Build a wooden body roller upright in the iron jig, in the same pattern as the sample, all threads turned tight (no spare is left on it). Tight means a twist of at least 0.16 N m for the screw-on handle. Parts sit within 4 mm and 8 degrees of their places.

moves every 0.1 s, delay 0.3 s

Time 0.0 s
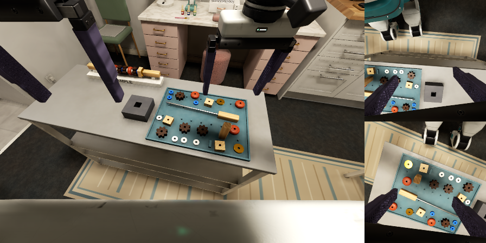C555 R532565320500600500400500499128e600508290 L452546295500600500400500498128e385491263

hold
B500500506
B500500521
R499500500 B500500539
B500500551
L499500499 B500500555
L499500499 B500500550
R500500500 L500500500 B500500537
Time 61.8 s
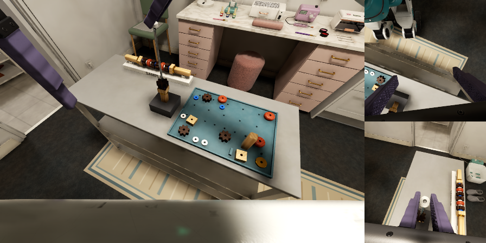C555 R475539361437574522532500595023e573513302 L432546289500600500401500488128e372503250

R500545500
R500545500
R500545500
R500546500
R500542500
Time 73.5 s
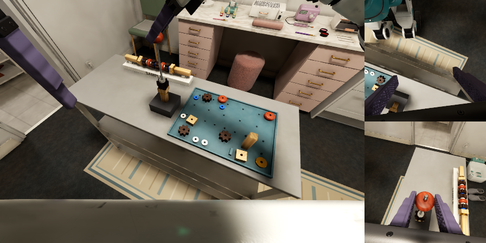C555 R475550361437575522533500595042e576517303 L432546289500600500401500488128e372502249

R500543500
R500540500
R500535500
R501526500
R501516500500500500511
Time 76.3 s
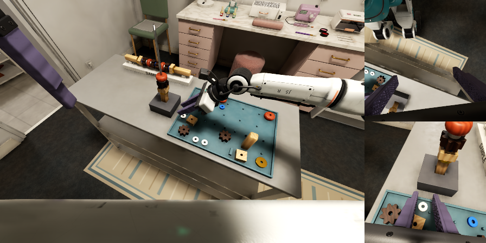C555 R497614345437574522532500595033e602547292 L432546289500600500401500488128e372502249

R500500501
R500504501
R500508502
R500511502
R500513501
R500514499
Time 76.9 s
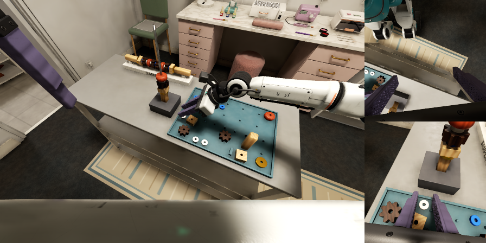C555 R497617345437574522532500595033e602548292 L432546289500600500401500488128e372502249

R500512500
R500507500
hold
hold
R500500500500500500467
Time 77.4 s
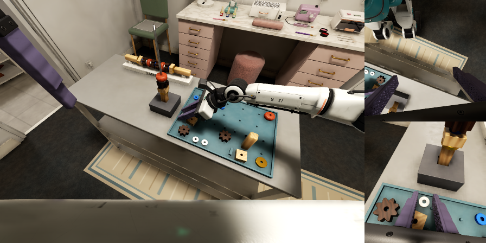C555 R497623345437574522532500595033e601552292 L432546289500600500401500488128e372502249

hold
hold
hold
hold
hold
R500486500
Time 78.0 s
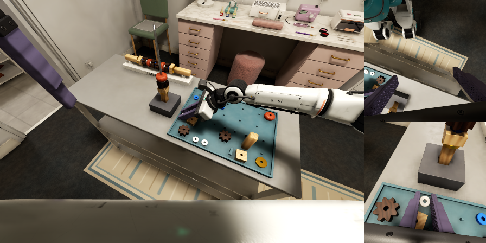C555 R497623345437574522532500595023e601552292 L432546289500600500401500488128e372502249

R500471501
R499457502
R497450503
R496446505e501471504
R495446506
R494445506500500500500
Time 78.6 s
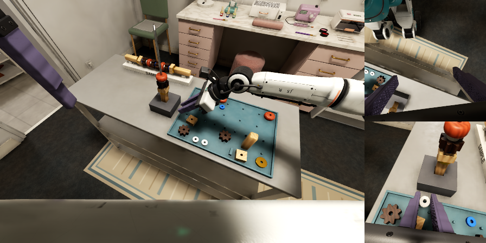C555 R497609345437574522533500595023e603547292 L432546289500600500401500488128e372502249

R494446506
R495446506
R495446506
R494446506
R494446506
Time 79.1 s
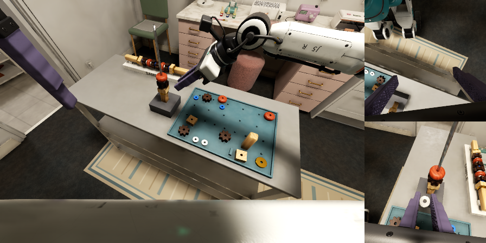C555 R494580348437574522533500594023e601533294 L432546289500600500401500488128e372502249

R494445506
R494446507
R491449509e480473503
R487455511
R479471514
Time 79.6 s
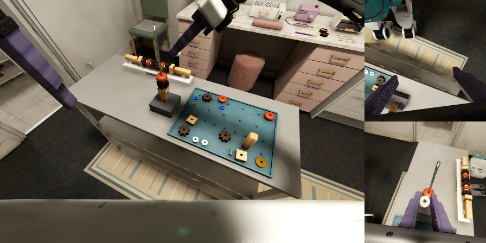C555 R491550352437574522533500595023e595521297 L432546289500600500401500488128e372502249

R474487516
R474500516
R478504514
R487505508
R496502503
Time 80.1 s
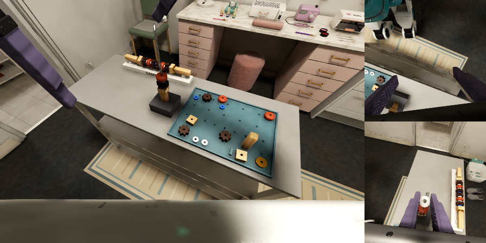C555 R481533358437575521532500595023e580510300 L432546289500600500401500488128e372502249

hold
hold
hold
R500501500
R499502500
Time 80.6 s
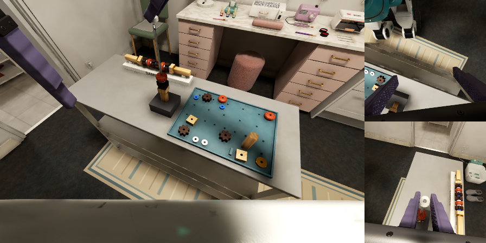C555 R476535361437574522533500594023e573510301 L432546289500600500401500488128e372502249

R499504501
R499505501
R499505500
R499505500
R500504500
R500503500
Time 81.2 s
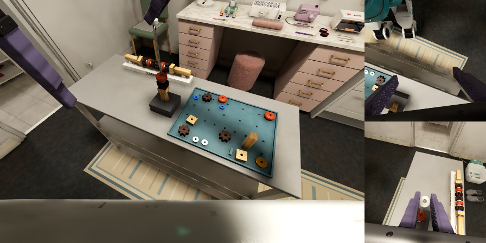C555 R476537361437574522533500595023e573511301 L432546289500600500401500488128e372502249

R500501500
hold
hold
R500510500
R500523500
R500533500
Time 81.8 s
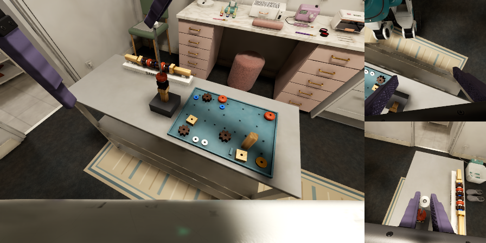C555 R476538361437574522533500594023e574512302 L432546289500600500401500488128e372502249

R501538500
R500540500
R500540500
R500540500
R500539500
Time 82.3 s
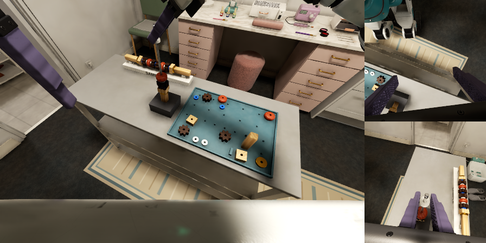C555 R476551361437574522533500594023e577518303 L432546289500600500401500488128e372502249

R500536500
R500530500
R501522500
R501513500500500500511
R500506500
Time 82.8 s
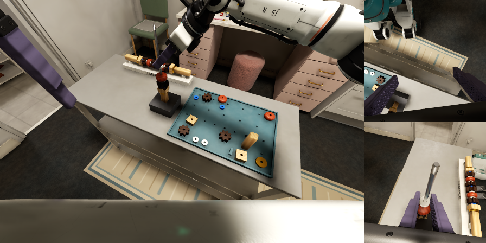C555 R476572361437574522533500595023e579529303 L432546289500600500401500488128e372502249

hold
hold
hold
hold
hold
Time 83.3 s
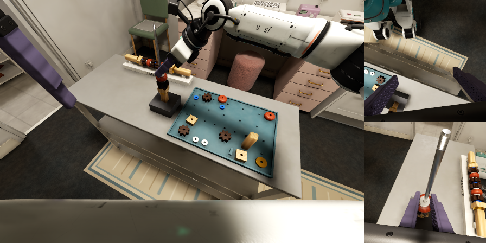C555 R476579361437574522533500595034e580532303 L432546289500600500401500488128e372502249

hold
R511499496
R524498491500500500520e525497492
R532498487500499500500e531497489
R533502483500496500500e533502486
R524513479499491500500e524512489
R513522477499486500500e515517492
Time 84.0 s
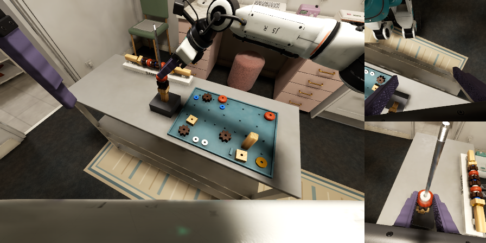C555 R481579360437574522533500594034e585532302 L432546289500600500401500488128e372502249

R506526476500483500500
R504526476500482500500
R504526476499482500500
R505526477499482500500
R505527477500482500500
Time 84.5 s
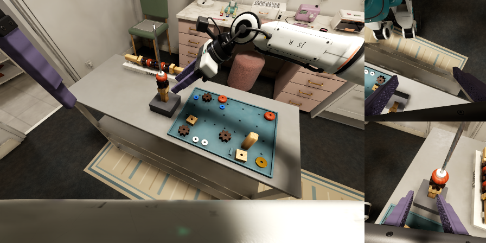C555 R492586349434574510515499599054e597537297 L432546289500600500401500488128e372502249

R505527476500483500500
R505526476500483500500
R506526476500482500500
R506526477500483499500
R506524479500484499500
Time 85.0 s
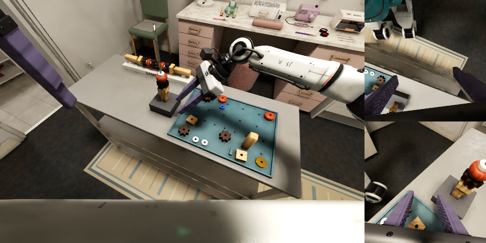C555 R495602335434574486478500598054e596549295 L432546289500600500401500488128e372502249

R505519483500487500500
R504514488500491500500
R502508493500495499500
hold
R500500500
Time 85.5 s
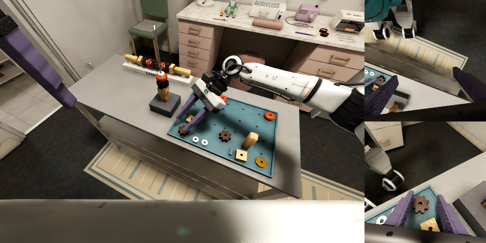C555 R498613324441574469453499588054e593554295 L432546289500600500401500488128e372502249

hold
hold
R500504501
R500508501
R499511501
R500512501
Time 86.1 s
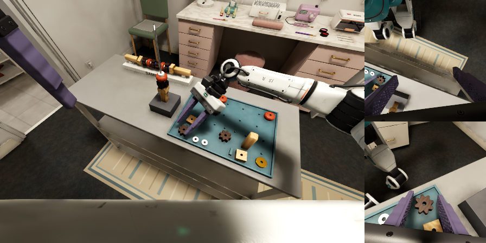C555 R498615323443575466449500586054e592555295 L432546289500600500401500488128e372502249

R500513500
R500512500500499500500
R500508500
hold
hold
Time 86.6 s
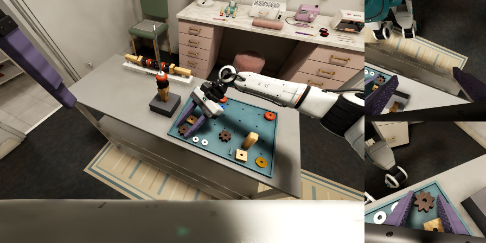C555 R498622323443575466449500586054e591558295 L432546289500600500401500488128e372502249

R500500500500500500460
R500500500500500500460
R500499500500500500460
R500499500500500500460
R500500500500500500490
R500500500500500500490
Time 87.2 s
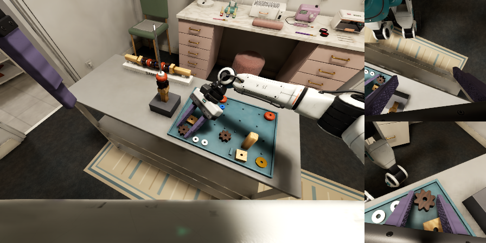C555 R498623323443575466448500586046e590559295 L432546289500600500401500488128e372502249

R500500500500500500490
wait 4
R500488500
R499473501500501500500
R498460505500505500500e508480503
R497454509499508500500e510476502
R495451513500511501500e509476502
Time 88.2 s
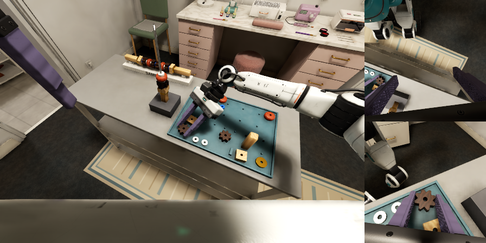C555 R498619323443575466448500586045e591558295 L432546289500600500401500488128e372502249

R493451516500514501500
R493450517500515500500
R494451517500515500500
R494451517500515500500
R493450517500515501500
